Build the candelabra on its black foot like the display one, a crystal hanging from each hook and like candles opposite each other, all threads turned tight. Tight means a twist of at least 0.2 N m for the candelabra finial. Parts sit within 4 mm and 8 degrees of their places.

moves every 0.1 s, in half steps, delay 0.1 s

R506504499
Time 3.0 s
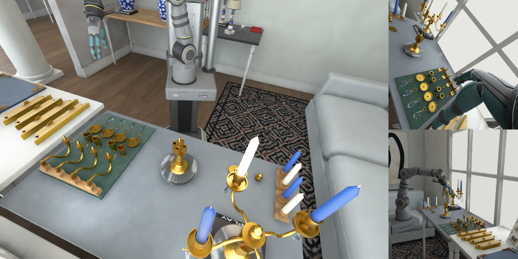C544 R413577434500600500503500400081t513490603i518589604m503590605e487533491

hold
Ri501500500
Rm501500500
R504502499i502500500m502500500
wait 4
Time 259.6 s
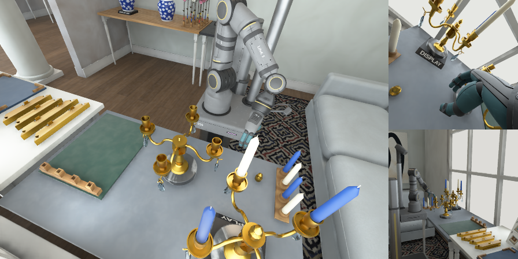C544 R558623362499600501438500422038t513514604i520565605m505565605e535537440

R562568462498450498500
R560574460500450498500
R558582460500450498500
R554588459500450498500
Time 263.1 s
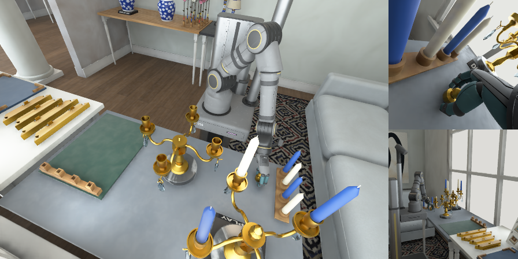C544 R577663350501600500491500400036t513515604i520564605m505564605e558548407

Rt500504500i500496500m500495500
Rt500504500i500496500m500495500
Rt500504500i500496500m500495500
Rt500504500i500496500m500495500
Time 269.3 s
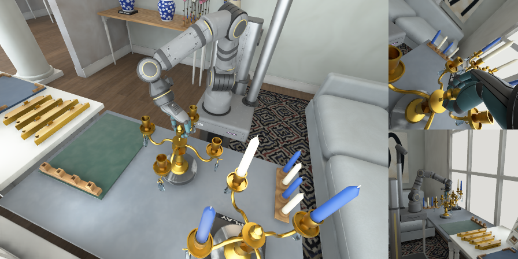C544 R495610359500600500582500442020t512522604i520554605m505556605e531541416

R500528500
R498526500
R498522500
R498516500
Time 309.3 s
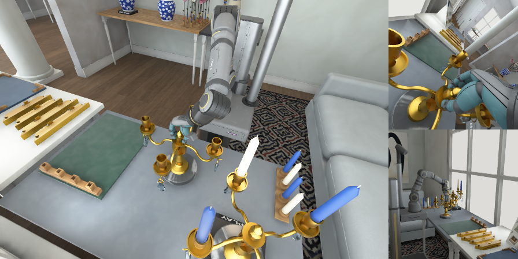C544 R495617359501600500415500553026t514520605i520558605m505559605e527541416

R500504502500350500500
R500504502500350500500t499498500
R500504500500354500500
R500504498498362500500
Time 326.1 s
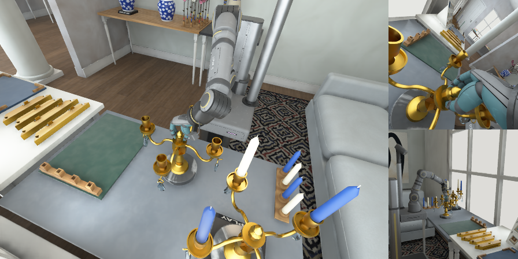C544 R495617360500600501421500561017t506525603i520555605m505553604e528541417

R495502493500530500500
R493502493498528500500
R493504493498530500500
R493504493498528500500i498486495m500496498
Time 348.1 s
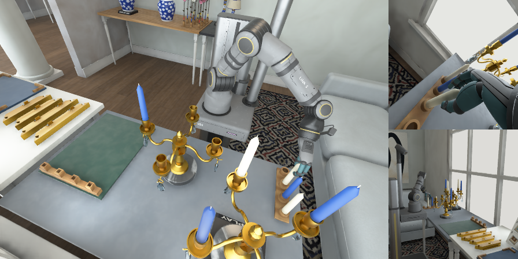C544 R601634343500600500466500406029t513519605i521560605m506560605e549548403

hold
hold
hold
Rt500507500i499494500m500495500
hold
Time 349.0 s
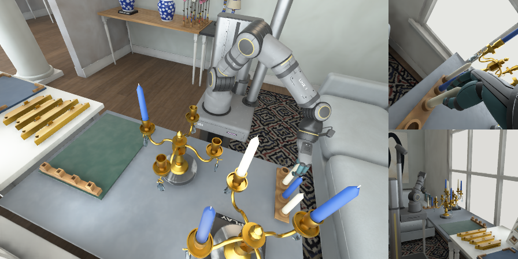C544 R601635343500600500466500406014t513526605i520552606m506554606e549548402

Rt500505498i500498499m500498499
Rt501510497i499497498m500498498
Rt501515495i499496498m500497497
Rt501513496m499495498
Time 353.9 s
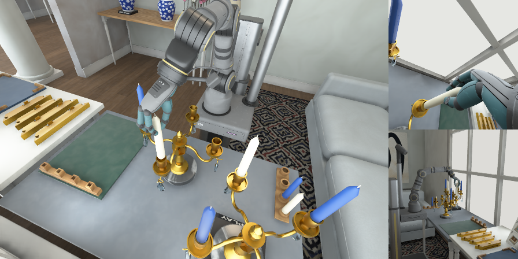C544 R483576328500600503423501436011t513528604i520551605m505553605e527540419

R500534502
R500538502
R498542502
R496536499t500512496i499496498m500496499
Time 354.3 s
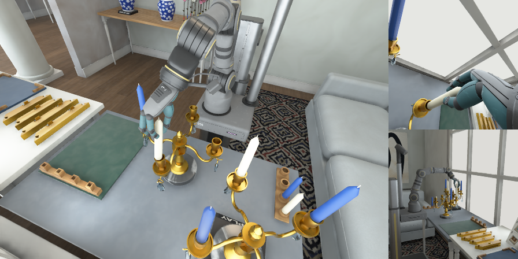C544 R484579328498600502423500436011t514527605i520549605m506552604e528540420

R496524501500500498500
R498514500
Rm499498500
Rt499494503i501503502m500501502
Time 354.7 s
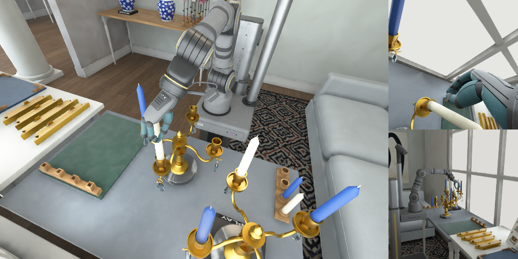C544 R483583328499600502423501436000t514537602i519546603m506548603e528540420

Rt499496503i501501502m500499502
Rt499498502i501499501m500498501
Rt500503500i501496500m500496500
Rt500504500i500495500m500495500
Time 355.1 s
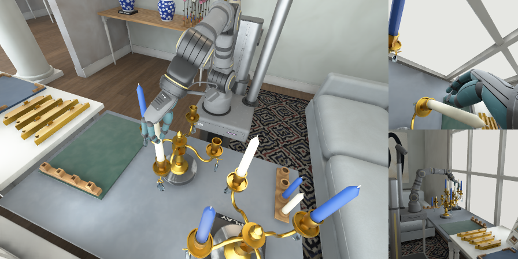C544 R483583328499600502423501436002t513533604i520548605m506548605e528540420

Ri500495500m500495500
Rt500501500i500498500m500498500
R498502502496500499500t500493501i501507501m500507501
R499500506490500497500t500482501i500518501m500514500
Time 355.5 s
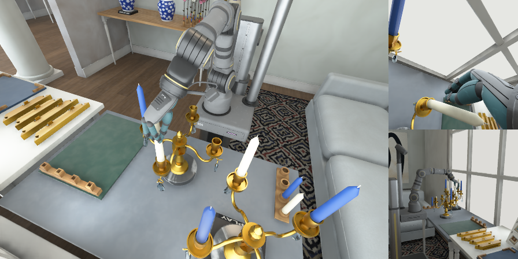C544 R483583328499600502423501436000t513535605i520543606m506543606e528540420

R499498510484500496500t500478500i500521500m500518500
R500494512477500493500m500517499
R500494514471500492500i499508499
R502492516467500489500
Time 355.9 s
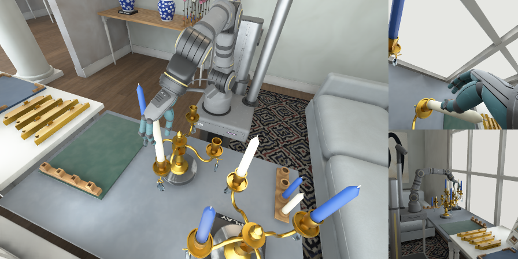C544 R483583329501600495423498436034t513516605i521563606m506561606e530539423

R501494518465500489500
R501494518467500489500
R502494516469500492500
R500494514473500492500
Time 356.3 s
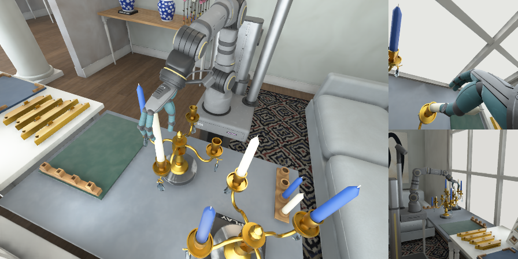C544 R484581331507597478423491437041t513512605i520566606m506567605e534537430

R501496510479500493500
R499498508485500494500
hold
hold
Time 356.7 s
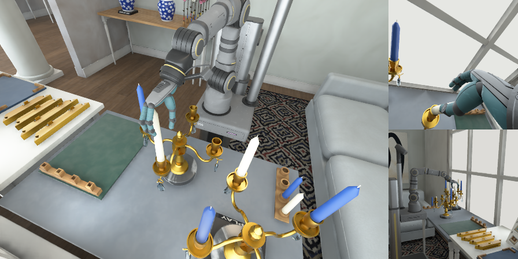C544 R485580333510593465422486439041t513512605i520566606m506567605e537537435

hold
R498504500
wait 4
R498504498
hold
hold
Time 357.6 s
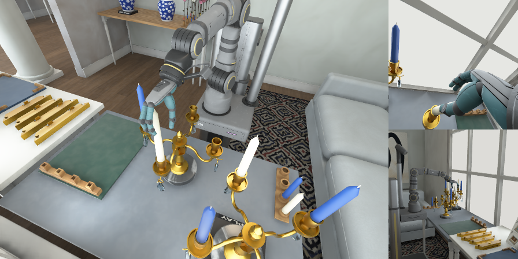C544 R485580333511592464422485439041t513512605i520566606m506567605e537537435

hold
R493506507
R488508514
R481508522
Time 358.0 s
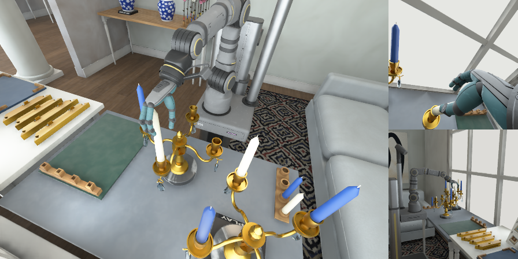C544 R484580333511592464422485439041t513512605i520566606m506567605e537537435

R479508523
R481508523
R481510520
R486508516
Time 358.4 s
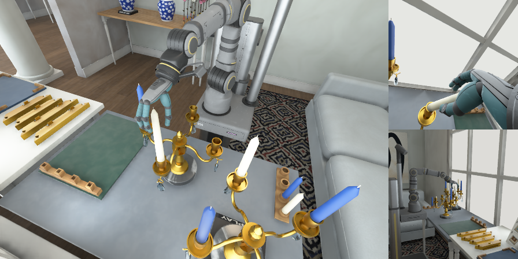C544 R481581337511592464422485439041t513512605i520566606m506567605e538537436

R488506510
hold
hold
R498504502
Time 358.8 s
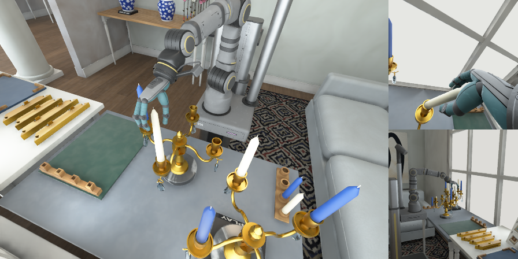C544 R480582338511592463422485439041t513512605i520566606m506567605e538537437

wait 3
Rt500507500i500494500m500495501
hold
Rt500507500i500494500m500495500
Rt500506500i500494500m500494500
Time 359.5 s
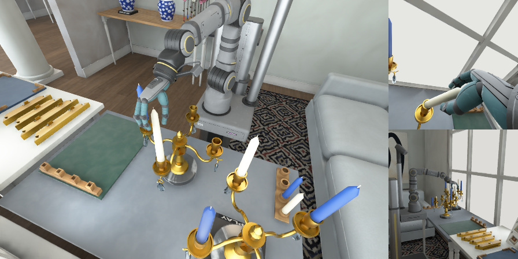C544 R480582339511592464422485439033t513517605i520562606m506563606e538537437

Rt500505500i500494500m500494500
Rt500505500i500494500m500494500
Rt500505500i500494500m500494500
Rt500506500i500494500m500494500
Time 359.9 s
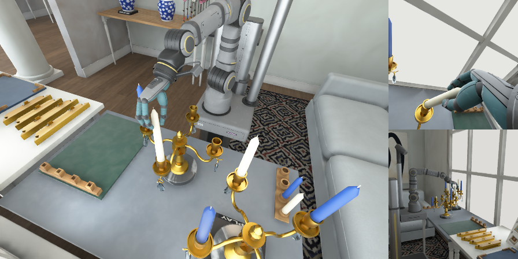C544 R480582339511592464422485439020t513523605i520555606m506556606e538537437

Rt500506500i500494500m500494500
Rt500502499i500498499m500498499
Rt500507497i500497498m499497498
Rt501511496i499496498m499496497
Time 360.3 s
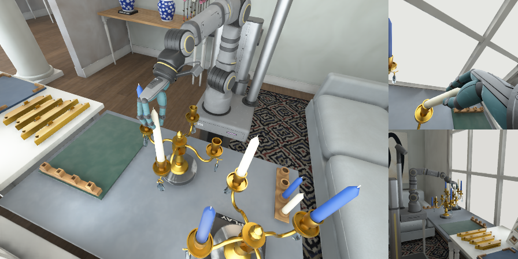C544 R480582339511592464422485439013t513525606i520550606m506552606e538537437

Rt501513496i499495498m500495498
hold
hold
Ri499494499m499494498
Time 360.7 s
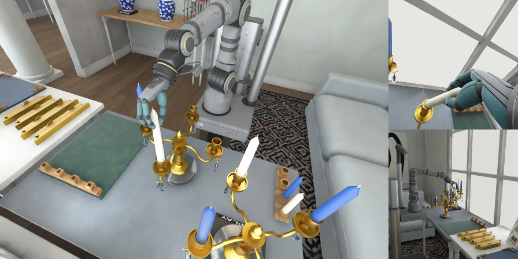C544 R480582339511592464422485439011t513527604i520550605m506552605e538537437

hold
hold
hold
R501502496502500500500
R501500494506500501500
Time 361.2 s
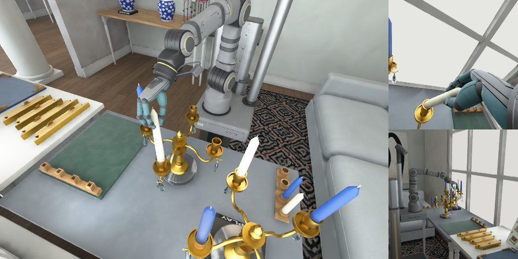C544 R480582339511592464422485439011t513527604i520550606m505552605e538537437

R502498488512500504500
R505496482518498505500
R505494477523498507500
R508494473527498508500
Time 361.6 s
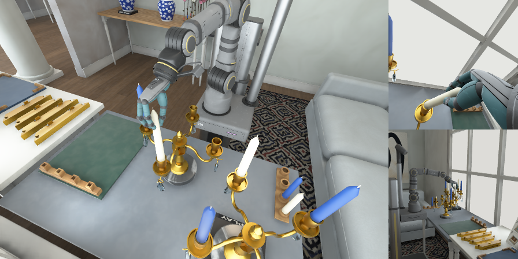C544 R480581338510594468422487438011t513527604i520550606m505552605e537537436

R506494469529500508500
R509494467529500508500
R507496467529500510500
R506496469529500510500
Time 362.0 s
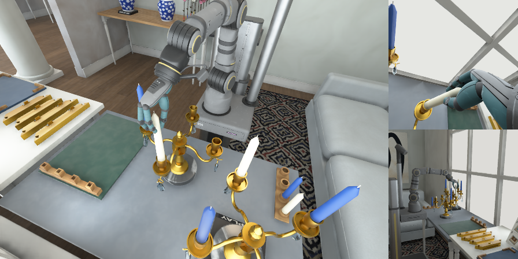C544 R481580333506598483423494436011t513527604i520550606m505552605e533537430

R508498471527500510500
R508500475525500508500
R505502480520500505500
R504502486514500504500
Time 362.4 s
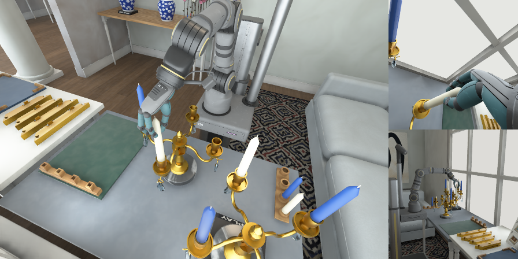C544 R482579329501600498424499436011t513527604i520550606m505552605e529539422

R501502492
hold
hold
hold
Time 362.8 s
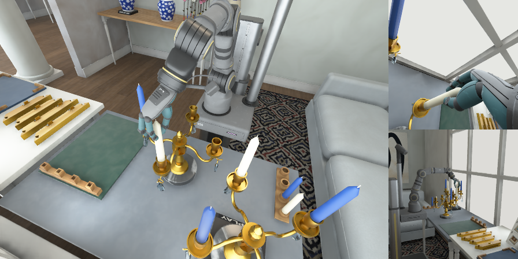C544 R483579328499600504423502436011t513527604i520550606m505552605e527540419

R498504502
R498506502498500500500
R498508502
R500510502
R500512502
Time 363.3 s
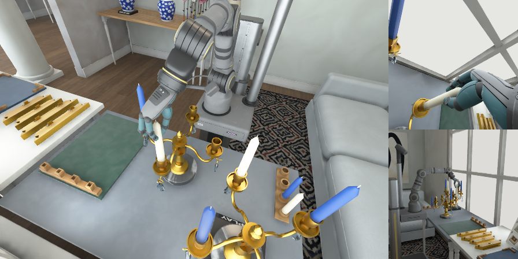C544 R483580328499600503424501436011t513527604i520550606m505552606e527540419

R500512502i498494498
hold
R498506500
hold
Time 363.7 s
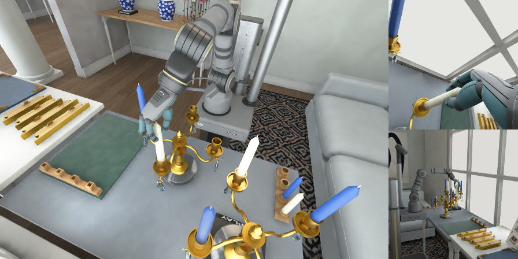C544 R483581328499600503424501436011t513527604i519550606m505552605e528540420

hold
hold
R500508500500500502500
R502512500499500504500
R502514500
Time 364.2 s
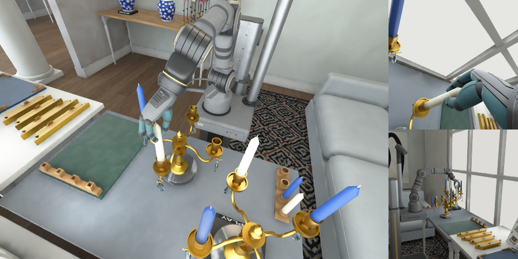C544 R483582328499600503424501436011t513527604i519550606m505552605e528540419

R500514500
hold
hold
hold
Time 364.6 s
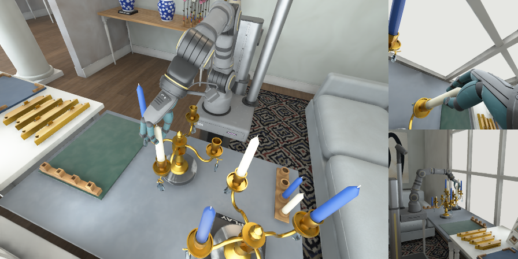C544 R483583328497600502424500436011t513527604i519550606m505552606e528540420

Rt500511497i499493497m501495498
hold
hold
Rt501506498i500497499m500497499
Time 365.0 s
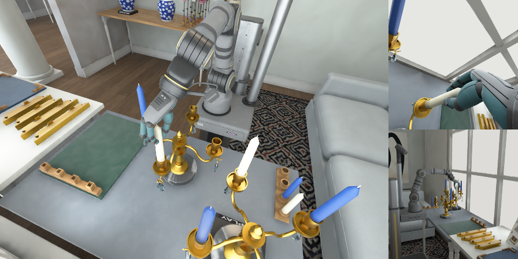C544 R483583328497600503424500436011t512527605i519549605m506552605e528540420

Rt501500500i500501501m499500500
Rt501499500i500502501m499501500
R500500500t501499500i499502500m499502500
R500480500t500498500i499502500m500502500
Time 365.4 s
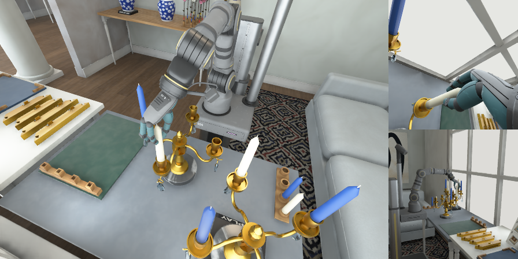C544 R483583328497600503424500436014t512525605i519551606m505553606e528540420

R500454500t500498500i500503500m500503500
R500430500t500493500i500509500m500507500
R502414500t500494500
R518402501500502500500i501505500
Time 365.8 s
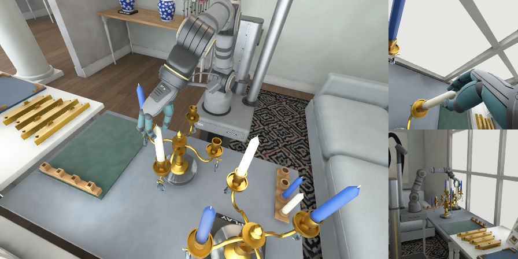C544 R483576328497600503423500436024t512521605i519557606m505558606e528540420

R542396502
R576402503498504500500
R605416503498506498500
R625436504498508498500
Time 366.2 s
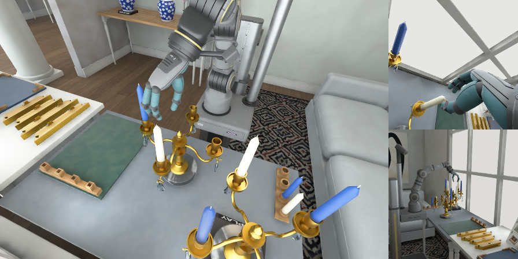C544 R490560328497600502423499437030t512518605i520560606m505561606e528540417

R635452503500508498500
R639466502500508500500
R643478502500508500500
R645490502
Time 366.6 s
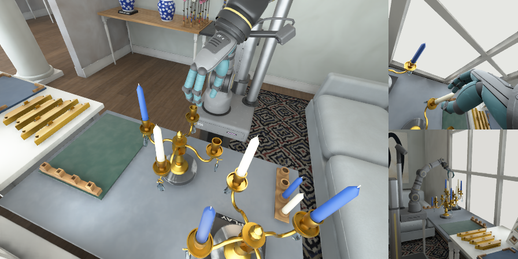C544 R511551328498600502420499440030t512518605i520560606m505561606e532540416

R645502502500508498500
R645516502500508498500
R641530502500508498500e529514470
R639546504498508498500
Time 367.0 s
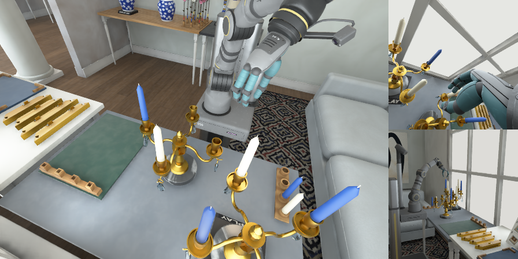C544 R534551328498600502418500443030t512518605i520560606m505561606e538541413

R633560503498508498500
R627572504498508498500
R621584501500508500500
R615592502500508500500
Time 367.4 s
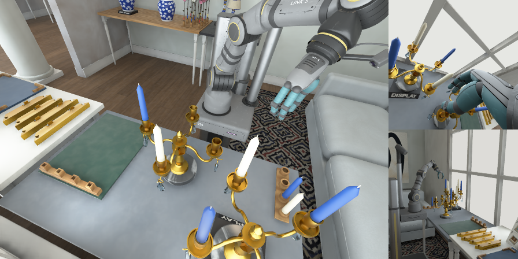C544 R556560329499600501415500447030t512518605i520560606m505561606e542543410

R607600501500508500500
R601608502500508498500
R594614503498508498500
R589620502
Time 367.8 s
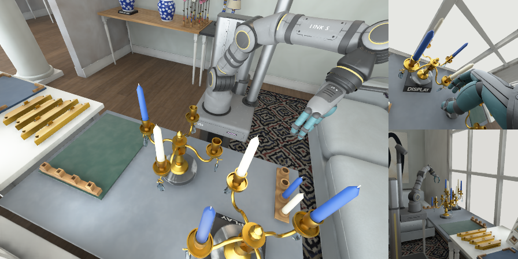C544 R573575329499600501413499451030t512518605i520560606m505561606e548546406

R583622502498506498500
R577626501500506498500
R570630502500508498500
R561632501
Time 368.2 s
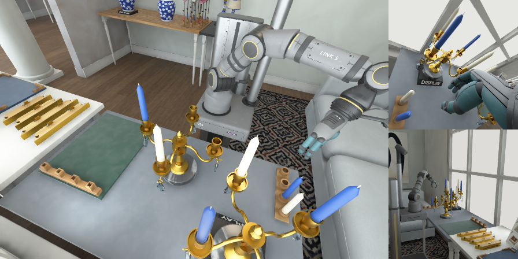C544 R586594329499600500411500454030t512518605i520560606m505561606e553550401

R550632501498506498500
R536622501e523536469
R524606501498504498500
R512572502
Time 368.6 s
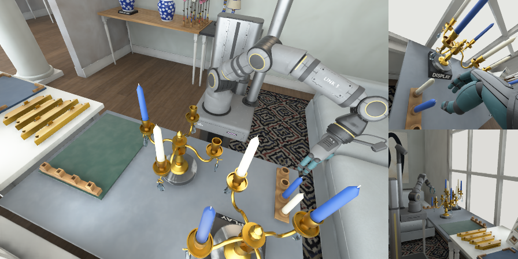C544 R595614329500600500410500457030t512518605i520560606m505561606e559556396

R504540501500502500500
hold
hold
hold
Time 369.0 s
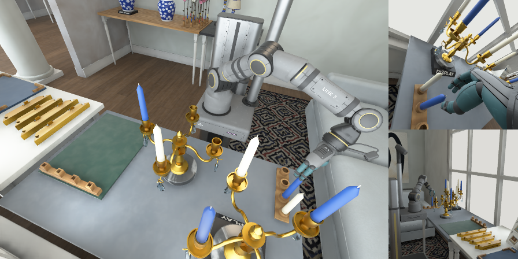C544 R596621329500600500409500458030t512518605i520560606m505561606e560559393

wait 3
R498500502
hold
R498500502
hold
hold
R496526497
R494548497
R494568497
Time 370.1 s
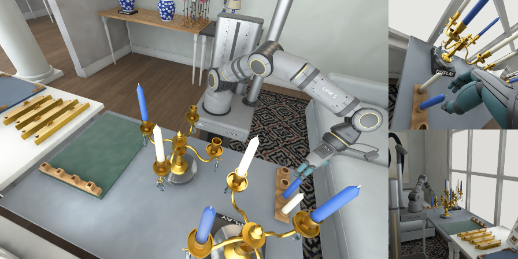C544 R596621329500600500409500458030t512518605i520560606m505561606e560559393

R496568497
R498562500500500498500
R498550500
R498534502
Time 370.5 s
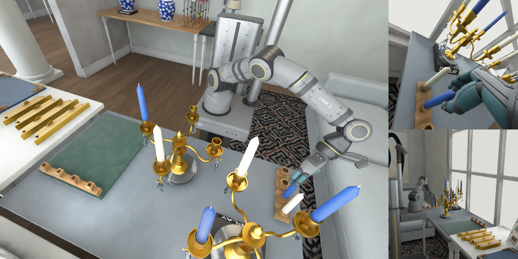C544 R595631329500600500409500458030t512518605i520560606m505561606e561562391

hold
hold
hold
hold
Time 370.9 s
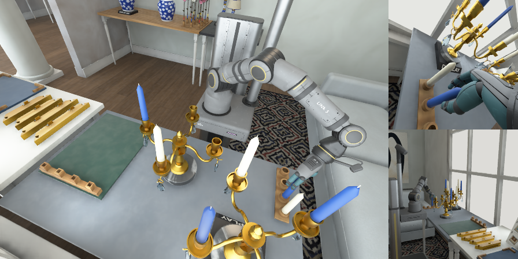C544 R595635329500600500409500458030t512518605i520560606m505561606e561563391

Rt500504500i500495500m500496500
Rt500507500i500492500m500494500
Ri500492499m500494499
Rt500506499i500492499m500494499
Rt500505500i500493500m500494500
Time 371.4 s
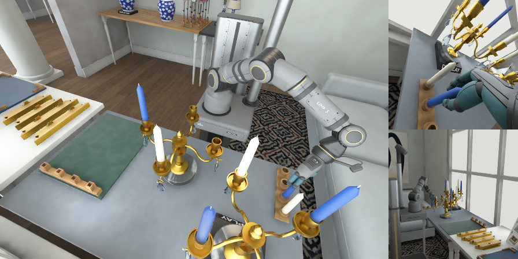C544 R595635329501600500409500458017t512524605i520552606m505555605e561563391

Rt501500500i500499500
Rt501500500m500495500
R498502500t501505499i499496499m500499499
Rt501510497i499493498m500499498
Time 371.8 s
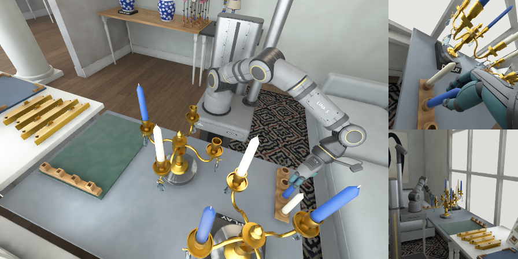C544 R595635329501600500409500458014t513523605i520551606m505550606e561563391

Rt501511497m500498498
hold
Rt501509498
R498500500
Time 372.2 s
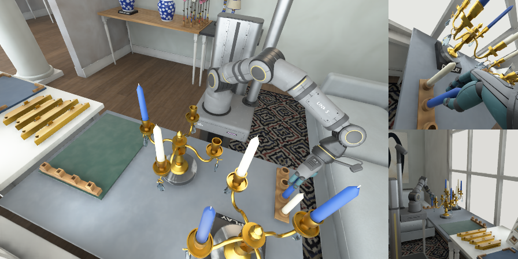C544 R595635329501600500409500458012t512525604i521549606m505551605e561563390

R498488500
R498474500
R498458500
R496446501500498500500t501510497
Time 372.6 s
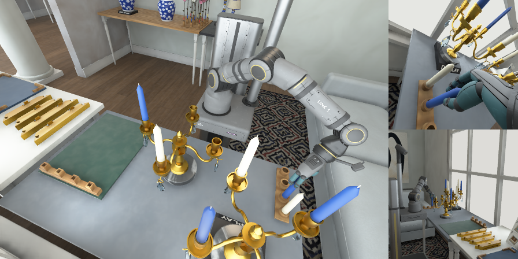C544 R595633329500600500409500458012t512525605i521549606m505551605e561563391

R485426504500494500500i498494498
R471404508502490500500t502510497m500496498
R452388511502484500500
R438378513502482500500i499493498e441432556
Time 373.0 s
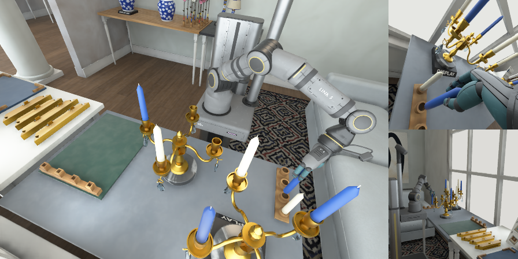C544 R593621329501600500411501455012t512526604i520549606m505551605e559558394

R427376518502478502500t502511497e438432566
R419376519500478502500t502512497i499492498m500495499
R412382522502476502500
R404388525502476502500
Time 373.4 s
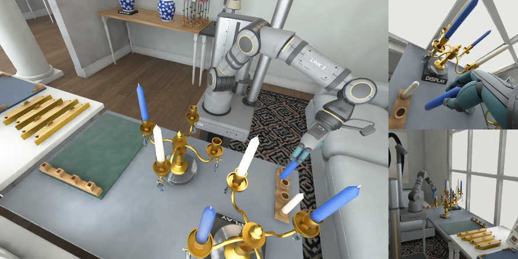C544 R582601332500600501416500445011t512526604i521549606m505551605e550548403

R395398528502474502500
R385408528502474502500
R376420531502474502500
R370432532502474502500
